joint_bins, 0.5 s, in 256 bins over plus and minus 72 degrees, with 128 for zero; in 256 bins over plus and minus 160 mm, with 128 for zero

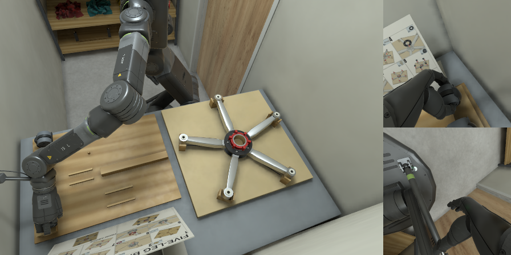R joints -21 5 -3 56 6 -65 60, -42 -210 488, -65 53 -54, 3 -69 -72, 96, tips 15 -12 123, 21 106 124, 4 106 125, -12 107 122, -28 104 102. L joints 86 91 -116 73 54 -55 116, 295 781 903, 23 7 -97, 28 -96 0, 44, tips 15 -17 124, 23 -76 125, 6 -76 125, -10 -40 62, -21 -40 56. Torso joints 364. Base. Camera -81 978 1776, -12 -53 -84, -99 6 11

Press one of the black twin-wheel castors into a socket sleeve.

128 127 129 128 127 128 127 255 128 128 128 128 128 128 128 128 128 128 128 128 128 128 128 149 157 143 157 126 103 103 78 128 128 128 128 128 128 128 128 128 128 128 126 127 127 125 128 128 128 128
